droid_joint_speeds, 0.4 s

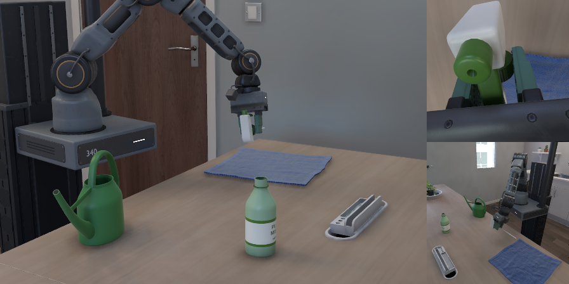R joints -42 37 97 -23 44 126, 460 295 170, 23 -16 -96, -90 -40 -15, 31. Torso joints 519. Camera 1535 -1066 567, -65 72 -24, 75 66 -1

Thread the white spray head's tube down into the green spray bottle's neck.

[0.31, -0.03, -0.07, -0.93, 0.25, 0.03, 0.73, 0.000]
